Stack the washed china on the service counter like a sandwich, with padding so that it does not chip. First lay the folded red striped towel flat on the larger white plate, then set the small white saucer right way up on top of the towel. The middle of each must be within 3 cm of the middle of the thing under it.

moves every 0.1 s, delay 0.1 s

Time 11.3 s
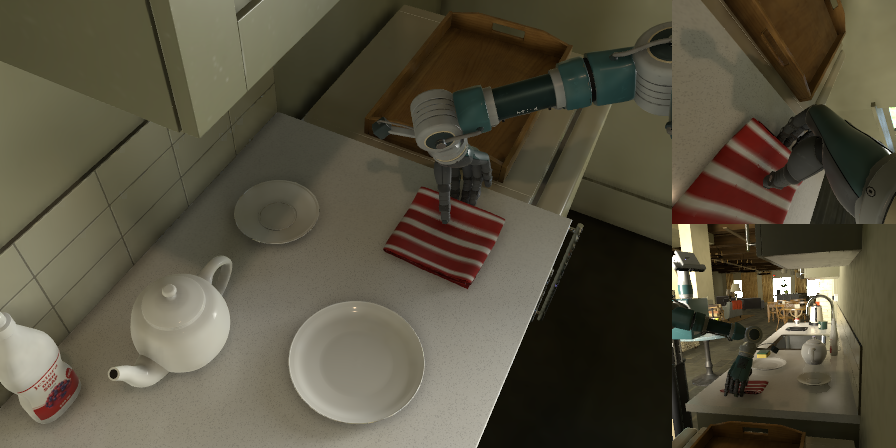C550 R551716441507592463546530583048t515498625i521560625m504562625r487558622l472598606e615639429

R502499497491503514500
R502499497491503514500t500503500l500497502
R501499497490502515500t500503500l500492504
R501499497490501515500t500503500l500486503e527504499
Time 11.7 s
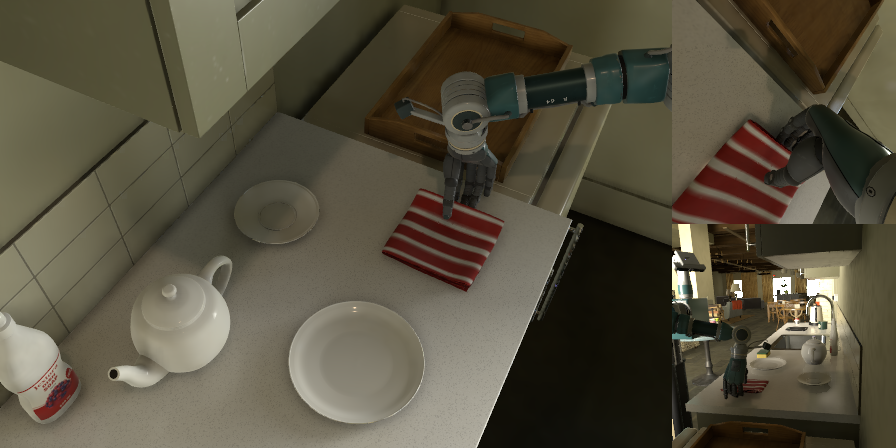C550 R551716440486586451540550576045t515501625i521560625m504562625r487558622l472595607e627641429

R502499497491500514500t500503500l500497501
R502499497495500509500t500503500l500499500
Rt500504500l500496500
hold
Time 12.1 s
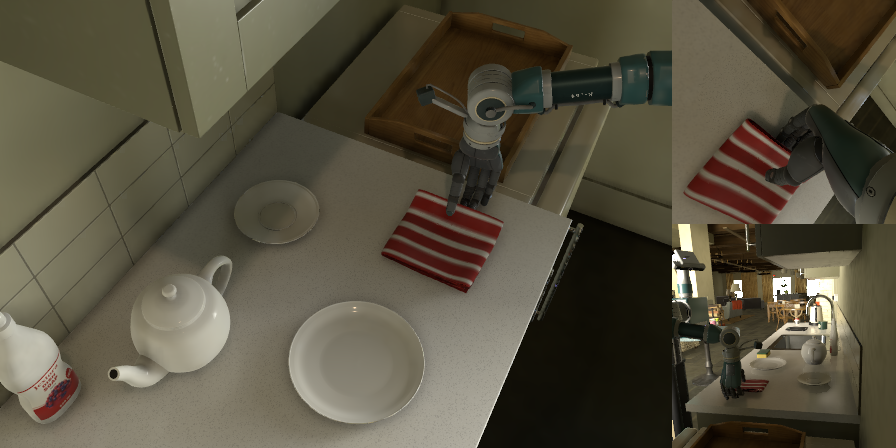C550 R551716440475579444533561572041t515505625i521560625m504562625r487558622l472587609e634642429

Rt500505500
R500498499t500505500l500495500
Rt500506500l500495500
R500497499t500508500l500495500
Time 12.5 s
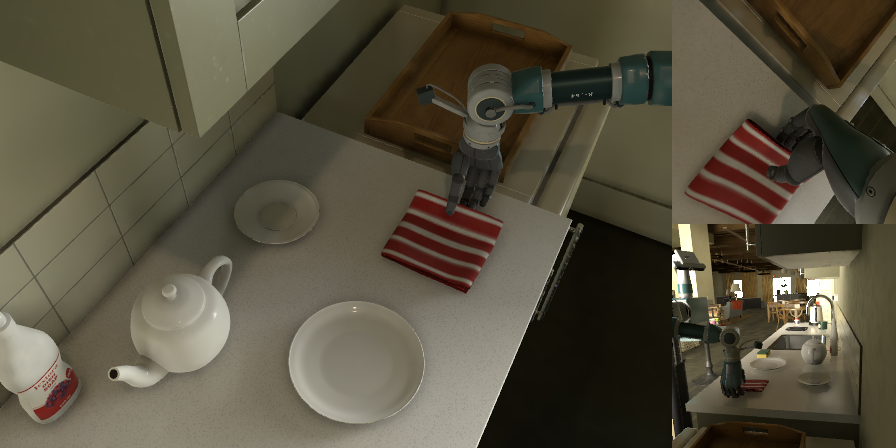C550 R551715440475579444533561572035t515511625i521560625m504562625r487558622l472579609e634642429

R500496499t500509500l500495500
Rt500510500l500495500
Rt500509500l500495500
Rt500509500l500495500
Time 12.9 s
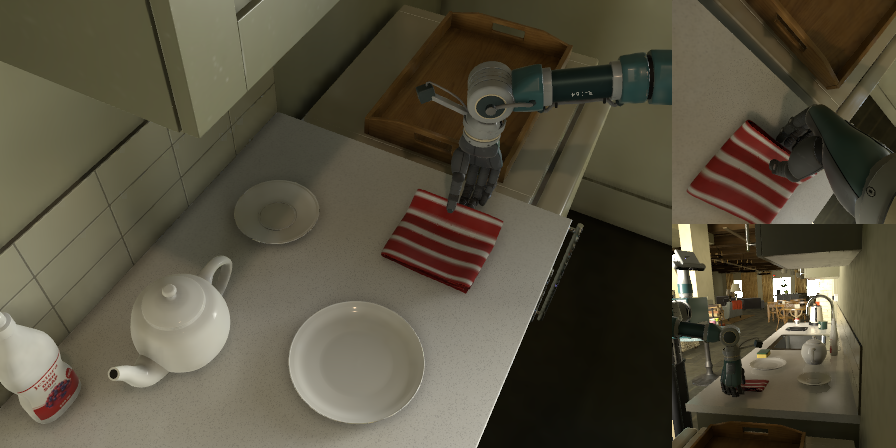C550 R551715440475579444533561572024t515522625i521560625m504562625r487558622l472573609e634642429

Rt500508499l500495500
Rt500508499l500495500
R501498498t500507500l500495500
R501497498t500507498i500496498m500498499r500499500l501491500
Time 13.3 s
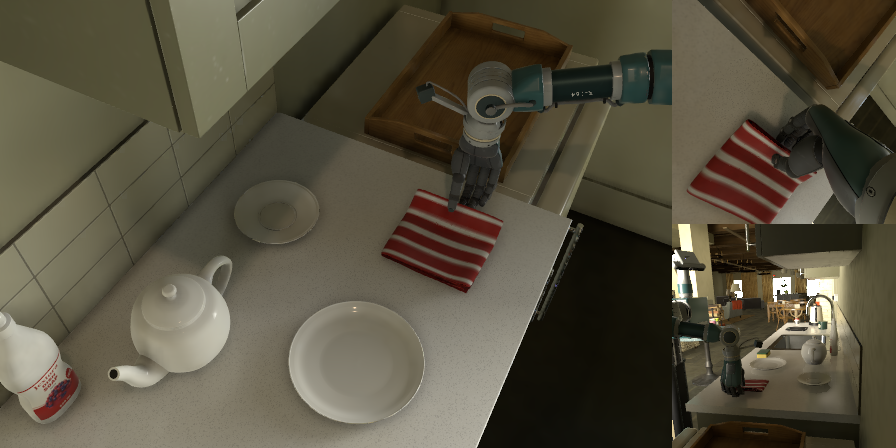C550 R551715440475579444533561572018t515529625i521561626m504562625r487559622l472567609e634642429

Rt501514496i499490497m501495498r500498499l501491500
Rt502521492i499486495m501494498r500496499
R500499499
Rt502521492i500486495m500495498l500498500
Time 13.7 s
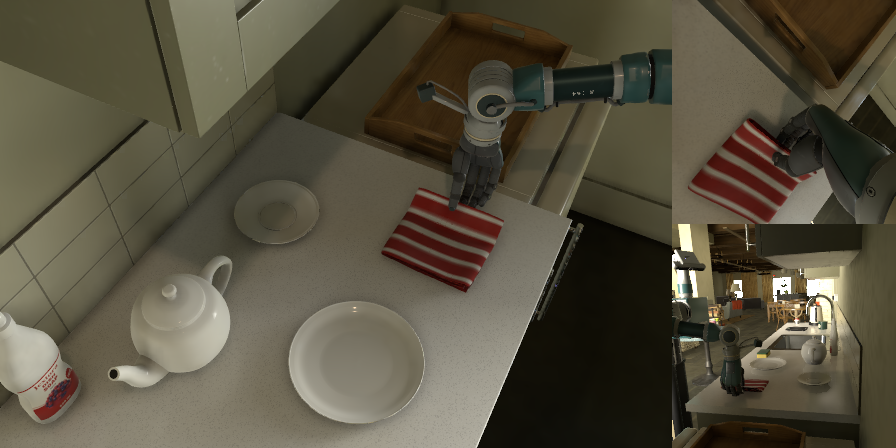C550 R551714440475579444533561572013t516531624i521559625m504560625r487557621l473558609e634642429

Rr501497499
Rt501521493i499486495
hold
hold
R500492497
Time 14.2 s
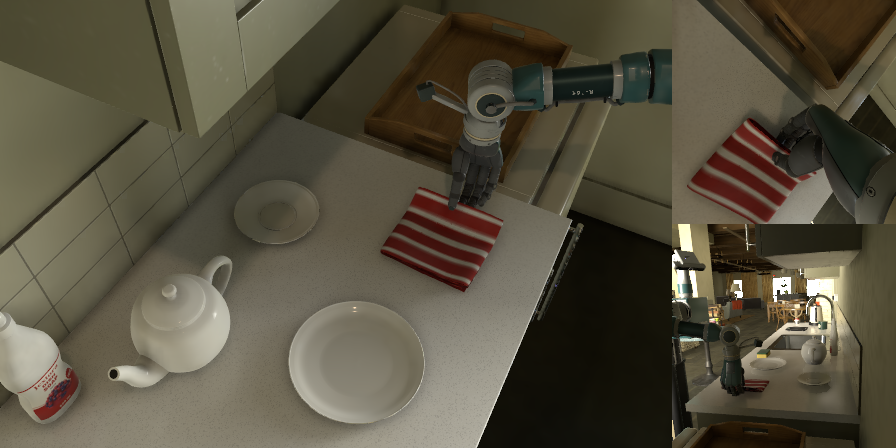C550 R551714440475579444533561572013t516531624i521559625m504559624r488557621l473557609e634642429

R499483495
R498473492
R496467489500499500500
R493460484
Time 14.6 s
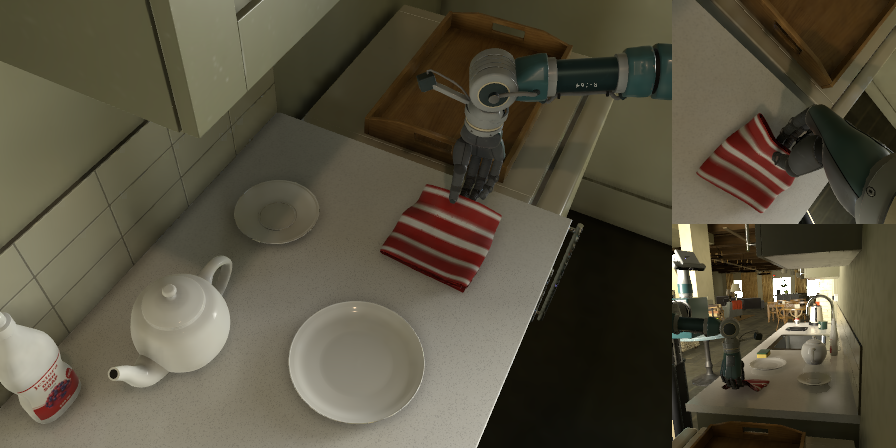C550 R550704437475579444533561572013t516531624i521559625m504559624r488557621l473557609e635640428

R490456478499499500500
R487456471499498500500e489486500
R484460466499497500500e484485500
R481467461499497500500e481486500
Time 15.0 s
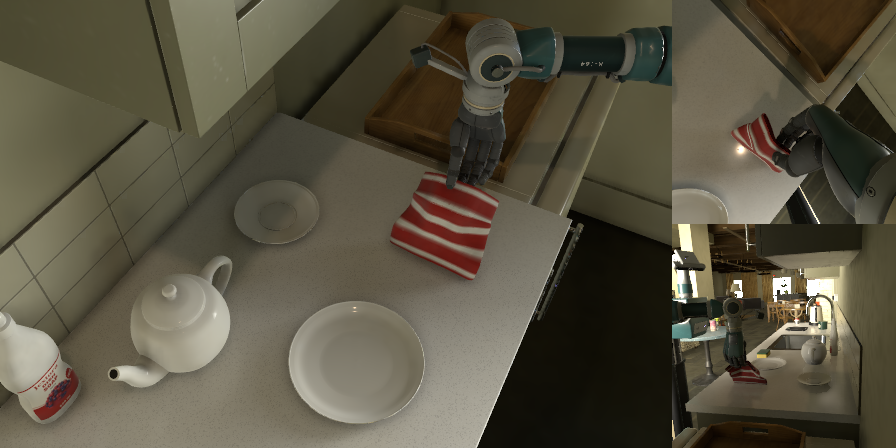C550 R544687426476579443531562572013t516531624i521559625m504559624r488557621l473557609e630635428

R478473457499497501500e477485499
R477481453
R476487451499498500500
R476492450498497500500
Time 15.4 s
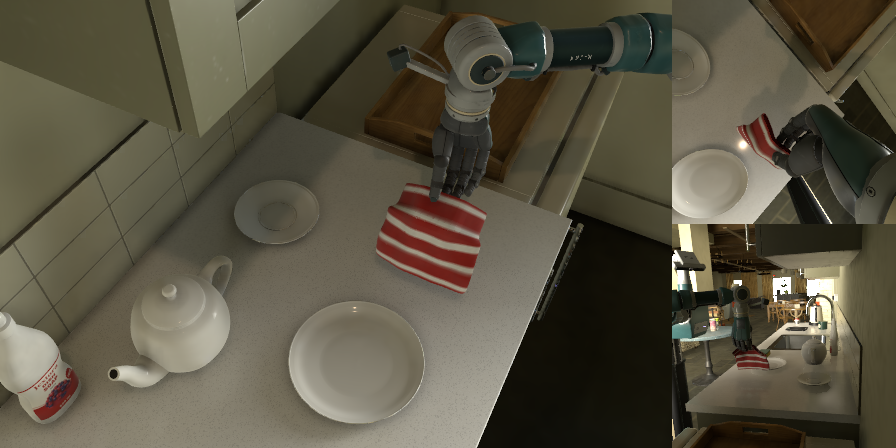C550 R534678408478578442528562573013t516531624i521559625m504559624r488556621l473557609e619629428

R475495450498497501500
R475497450498497501500e465490493
R476498450498497501500e463489490
R476499450499497500500e462490488
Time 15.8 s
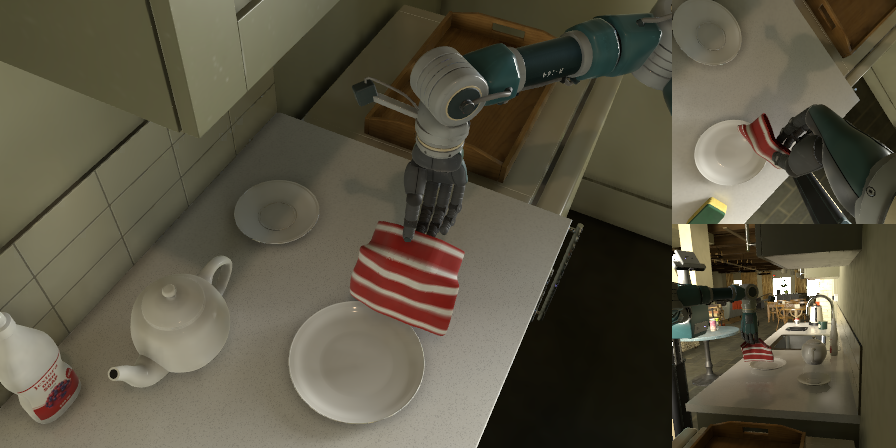C550 R522677388480577439524564573013t516531624i521559625m504559624r488556621l473557609e604624425

R475499450499497500500e460493486
R475499450499497501500e461494484
R475501450498498501500e461495481
R476501451498498501500
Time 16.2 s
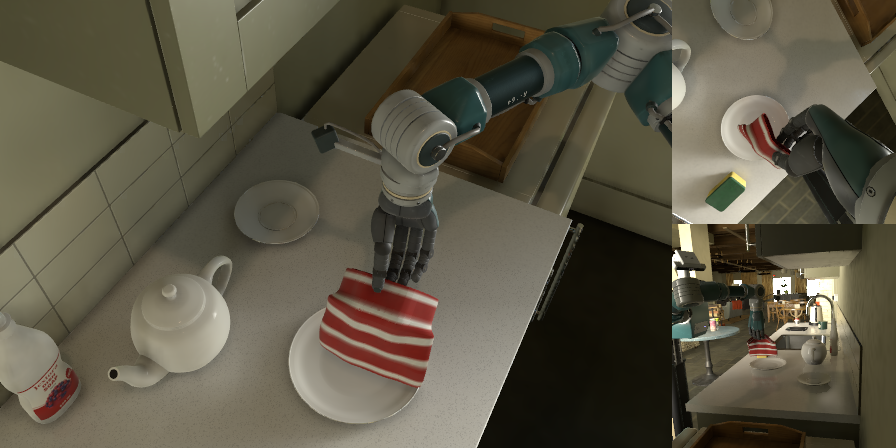C550 R511677367482576437521565573013t516531624i521559625m504559624r488556621l473557609e586621418

R477502452499498501500
R479502457499498500500
R482502463499498500500
R486501471499498501500
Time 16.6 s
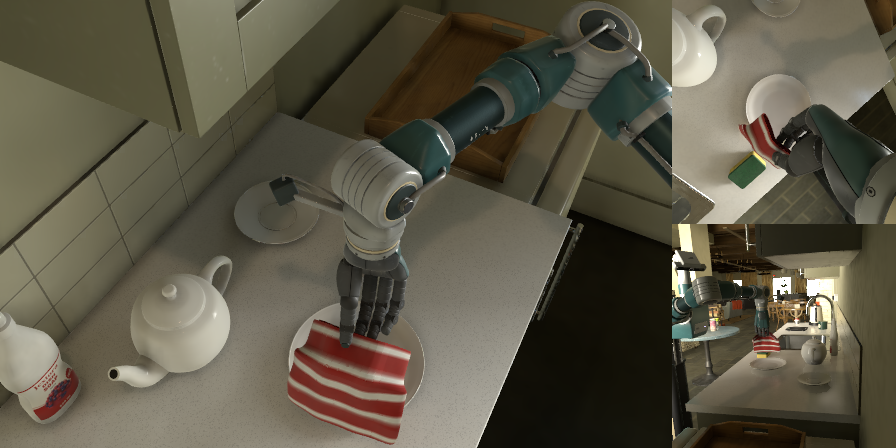C550 R501678349484575436519566572013t516531624i521559625m504559624r488556621l473557609e571621409

R491501479
R495501488
R499500495
hold
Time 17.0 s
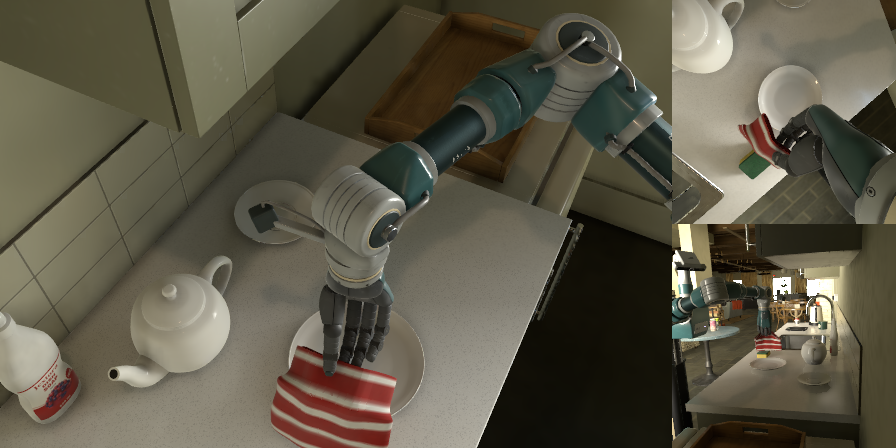C550 R498678344484575435518567572013t516531624i521559625m504559624r488556621l473557609e567621406

hold
hold
R500507503
R500515509
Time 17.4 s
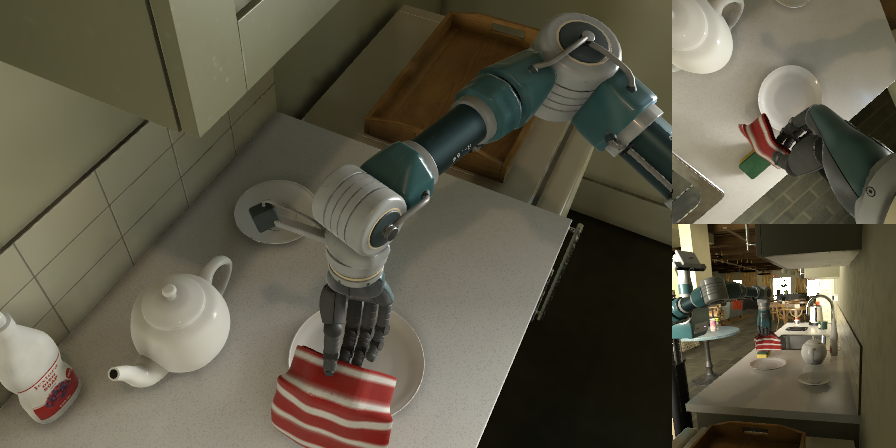C550 R498679344484575435518567572013t516531624i521559625m504559624r488556621l473557609e567621406

R501522515499500500500e506512510
R503524520e509512512
R505525525499500500500e513514515
R506524527498500500500e516516517
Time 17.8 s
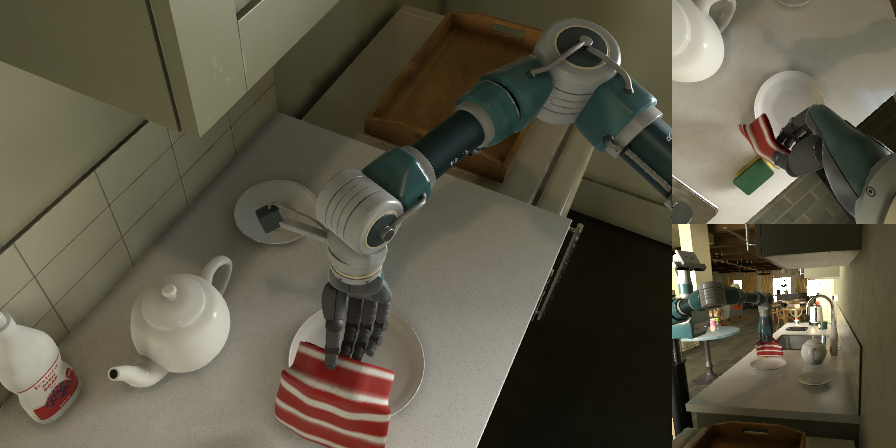C550 R499689353484574434518568571013t516531624i521559625m504559624r488556621l473557609e571626411

R507523528497500501500
R507525528497500501500
R506527525497500501500
R505529523496500501500
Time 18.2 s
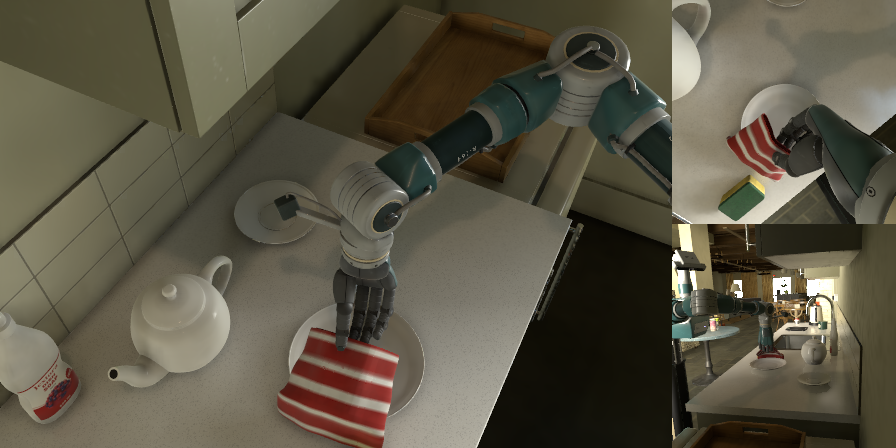C550 R502700365483570431517571568013t516531624i521559625m504559624r488556621l473557609e579634418

R505526523
R506521523498500500500
R505514519
R504510514
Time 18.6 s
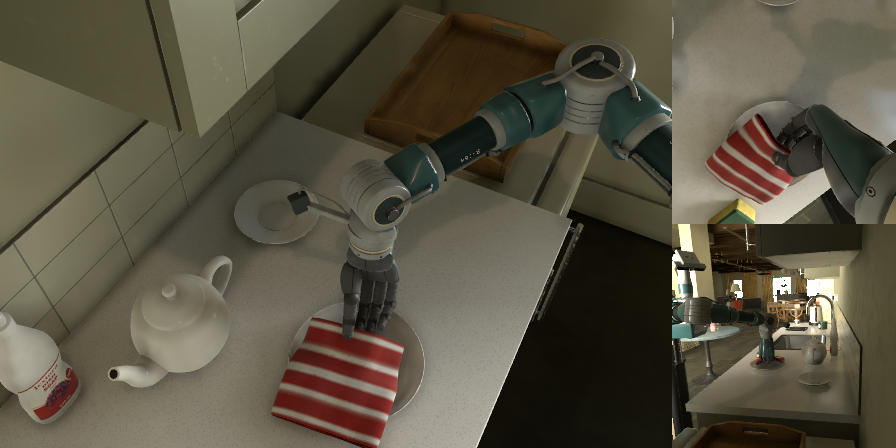C550 R504709375483567428516574565013t516531624i521559625m504559624r488556621l473557609e584640421

R502505507
R501501501
hold
hold
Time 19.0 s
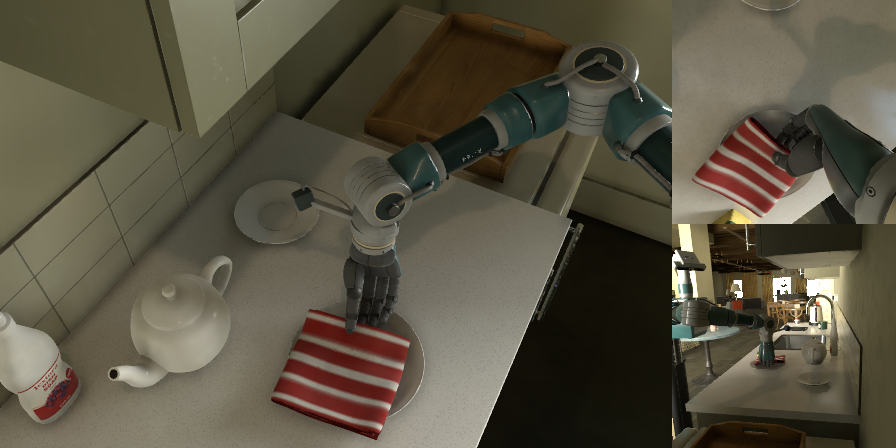C550 R505710377483567428516574566013t516531624i521559625m504559624r488556621l473557609e585641422

R503497501
R505496503
R508497505
R509499505
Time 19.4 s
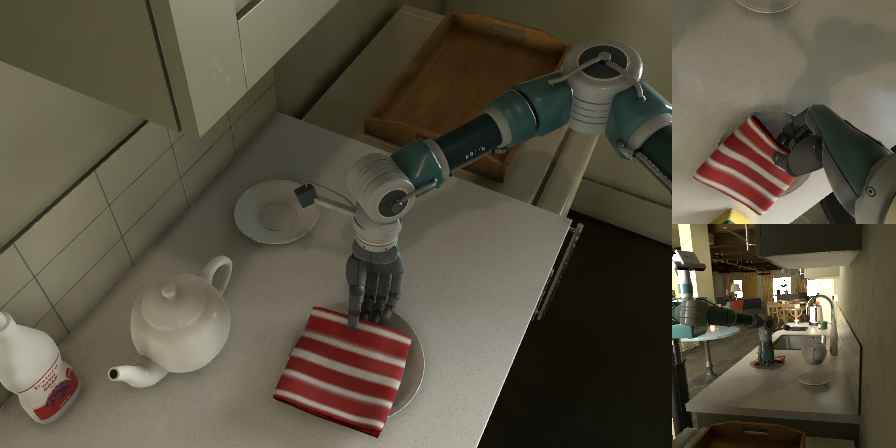C550 R507709378483567428516574566013t516531624i521559625m504559624r488556621l473557609e587640423

R508501505499500500500
R506502503
R503502501
hold
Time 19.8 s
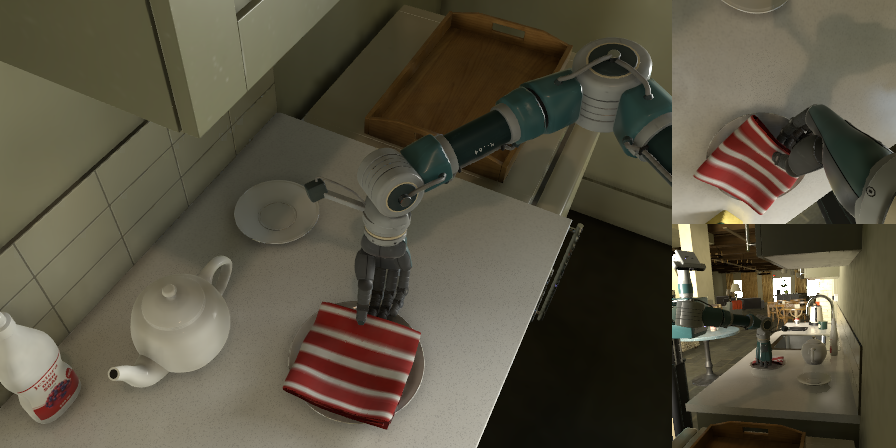C550 R509710380483567428516574565013t516531624i521559625m504559624r488556621l473557609e590641424

hold
hold
R501498498t500511497i500493498m500498500r500499500
R501497498t499500500i500499500m500499500r500499500
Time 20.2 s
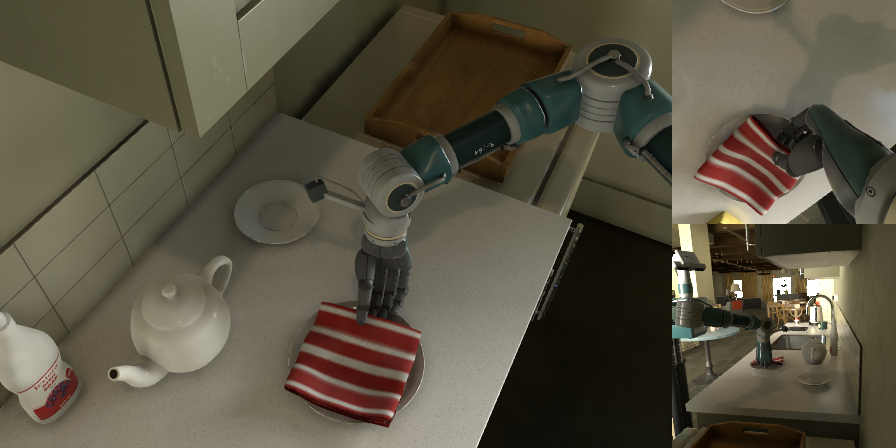C550 R509710380483567428516574565013t516531624i521559625m504559624r488556621l473557609e590641424

R501497499t500499500i500501500m500501500r500501500l500501500
R500497500t500499500i500502500m500502500r500502500l500502500
R501496501t500499500i500503500m500503500r500503500l500503500
R501496503t500498500i500503500m500503500r500504500l500504500
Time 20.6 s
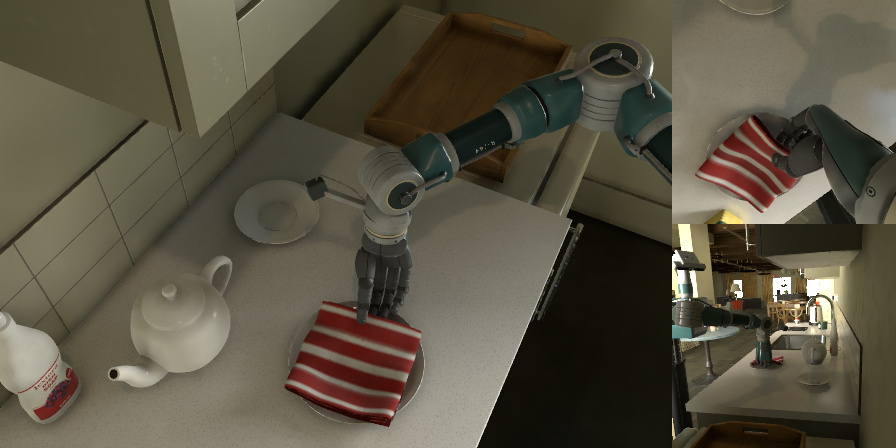C550 R509709381483567428516574565017t515529625i521561625m504561625r488558621l473558609e591641424

R503494508t500493500i500509500m500509500r500510500l500508500
R503490513t500490500i500513500m500513500r500515500l500514500e509494503
R504480517r500514500l501512500e510491503
R503472521501502500500l500511500e511490503
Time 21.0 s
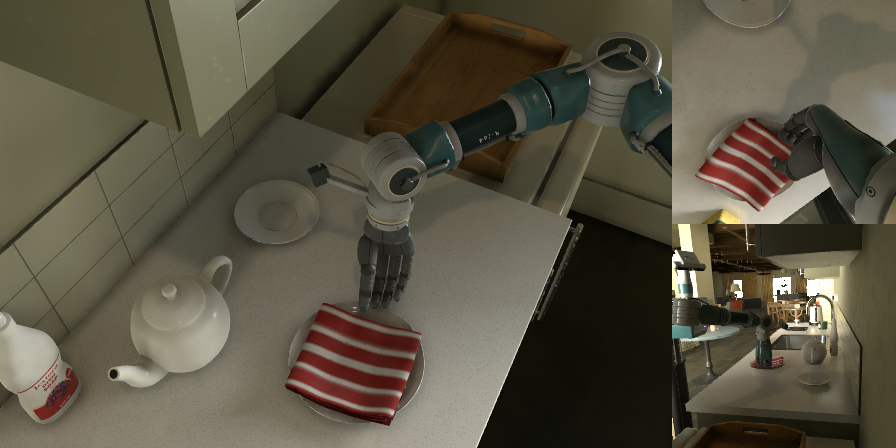C550 R510704386483567427516575565038t515520625i521573625m504573625r488573622l473571609e594638425

R497474531502511500500e512491503
R489481541502521500500e506491501
R484489547502527499500
R482494548503528498500
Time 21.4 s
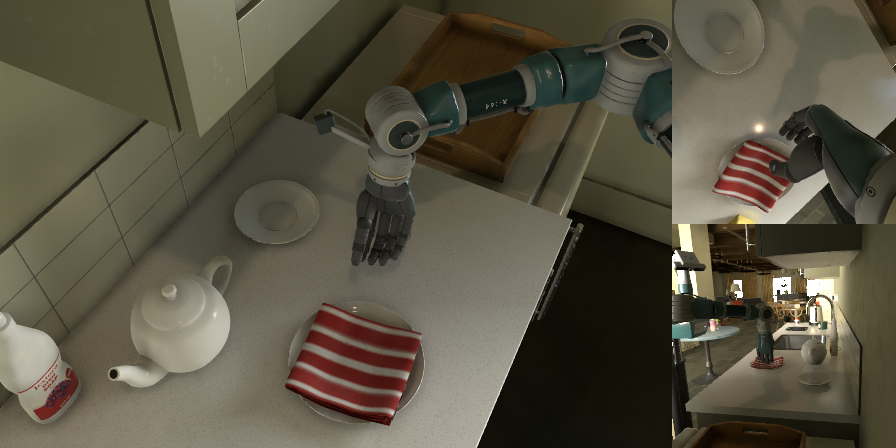C550 R507696403465568436533573560042t515518625i521575625m504575625r488576621l472577609e597635426

R482499547503529498500
R482501547503529498500
R482504546503529498500
R483507544503528498500
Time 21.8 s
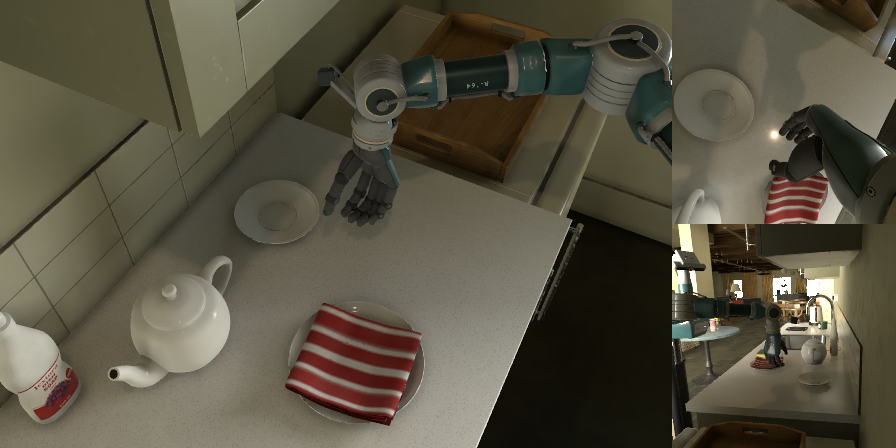C550 R499696425445572457558569543042t515518625i521575625m504575625r488576621l472577609e592635424

R484511538502525498500
R486512532502521499500
R490511525501516499500
R493509518501512499500
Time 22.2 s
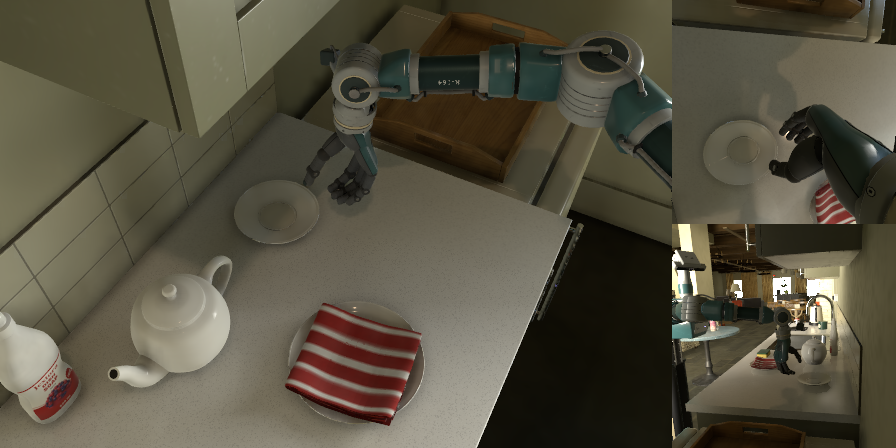C550 R493702440437574477570567524042t515518625i521575625m504575625r488576621l472577609e584638421

R497505508
hold
R501499499
hold
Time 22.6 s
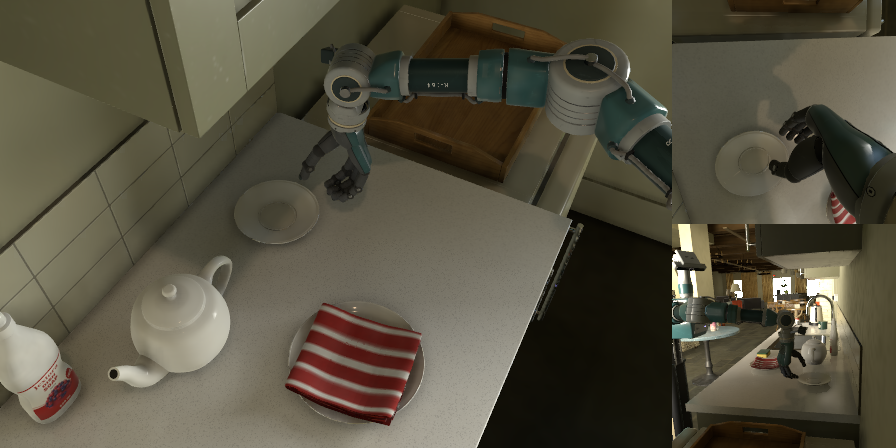C550 R492703443436575481572567521042t515518625i521575625m504575625r488576621l472577609e582639420

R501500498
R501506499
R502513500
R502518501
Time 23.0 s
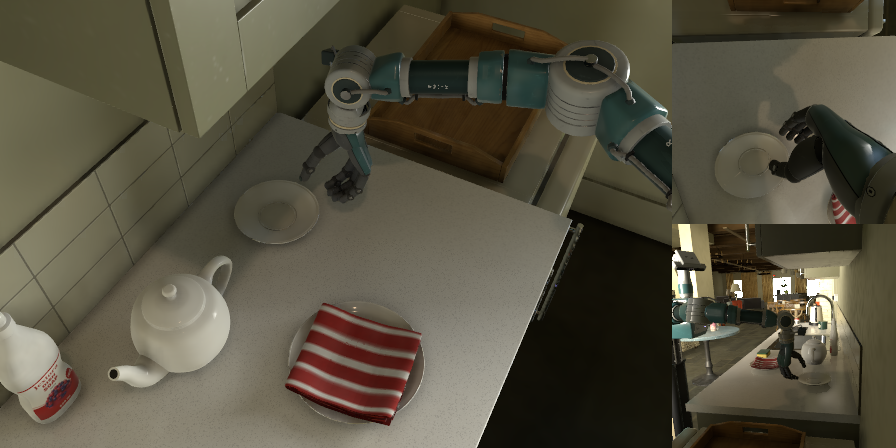C550 R492706443436575481572567521042t515518625i521575625m504575625r488576621l472577609e581640420

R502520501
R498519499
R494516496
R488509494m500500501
